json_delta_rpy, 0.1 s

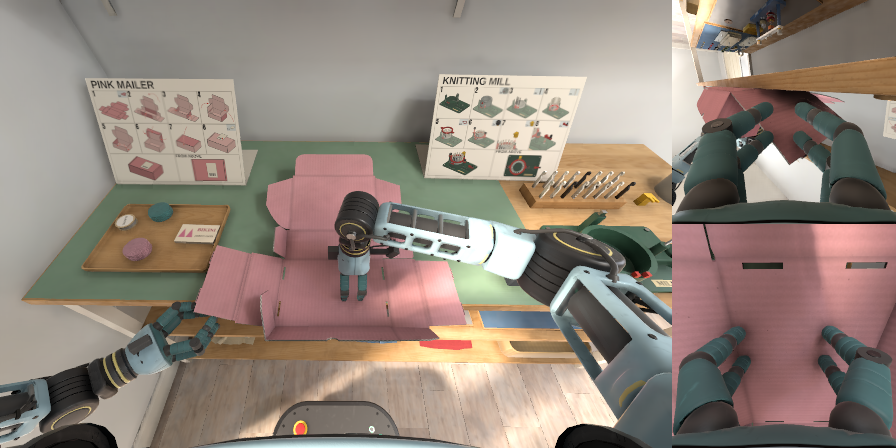R 414 -35 816, 0 0 -100, -100 -1 0, 79, tips 19 -48 131, 19 47 131, -19 48 131, -19 -48 131. L 313 270 833, 65 -74 -18, 76 65 6, 22, tips 19 19 131, 19 -19 131, -19 -20 131, -19 19 131. Base. Head 0 51. Camera 126 2 1372, 63 0 -78, 0 -100 0

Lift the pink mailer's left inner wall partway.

{"right": {"grip": 0.69, "index": {"index_x": 0.0, "index_y": 1.0, "index_z": 0.6}}, "left": {"position": {"x": 3.2, "y": -9.3, "z": 14.4}, "rotation": {"roll": 3.0, "pitch": 0.5, "yaw": -6.4}}}
